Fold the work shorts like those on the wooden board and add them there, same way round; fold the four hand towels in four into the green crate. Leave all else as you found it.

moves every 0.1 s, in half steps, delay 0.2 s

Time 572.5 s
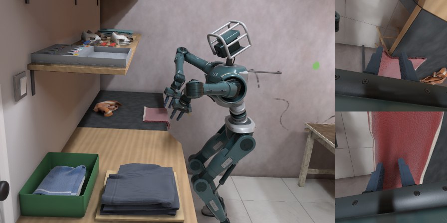C517 R507656776467594498412468465029e531573845 L522660728463589526408470474034e542591641

R479498478509474495500 L513510513534490496504
R479496478511472493500e490494474 L513510513533490493500
R480496480511472493500e489494471 L511508511533490493500
R480498480511472493500e489498471 L511508511532490495500
R480498480511472493503 L513510513532490495504
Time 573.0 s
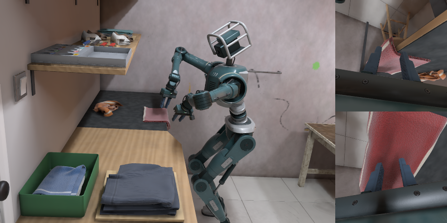C517 R502655770473596500423479440032e528572838 L525663732465579550410486458038e552601632

R479498481509472495500 L511508511535490494500
R478498480509472495500 L511508509535490494500
R479498478512472494500 L513508510532490495500
R479498478512472494500 L511508511532490495504
R477504477511472493500 L503512510532490495500
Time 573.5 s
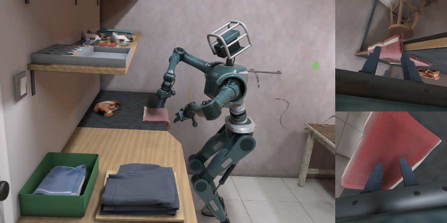C517 R496655765479598503441490420035e525572830 L528666735463562569415506448042e563612626

R476508476511474493503 L493516509532490495500
R475510473509474495500 L488518509533490493500
R477512472509472495503 L488520509535492494504
R475512473511472493500 L489520507534490496500
R477512474512472494500 L489520507532490495500
